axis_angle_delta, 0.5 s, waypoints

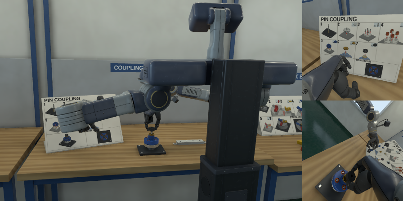R 445 124 129, 0 2 -100, -16 99 2, 18, tips 15 23 124, 15 66 125, 7 45 63, -10 42 56, -22 42 51. L 501 432 112, 36 -41 -84, -75 -67 0, 27, tips 16 -18 106, 16 -76 108, 6 -43 74, -10 -40 66, -22 -39 60. Base. Camera -819 458 548, 95 -25 -20, -25 -97 3

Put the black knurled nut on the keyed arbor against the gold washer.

right position: 0.0 0.0 -1.0; gripper: 0.2; thumb: 0.2 1.2 -0.3; index: 0.1 -1.2 -0.3; middle: 0.0 0.0 0.0; ring: -0.1 0.1 0.0; little: 0.0 0.0 0.0
left position: 0.0 0.0 0.0; gripper: 2.7; thumb: 0.0 -0.1 0.0; index: 0.0 0.0 0.0; middle: 0.0 0.0 0.0; ring: 0.0 0.0 0.1; little: 0.1 0.1 0.0
base: 0.0 0.0 0.0
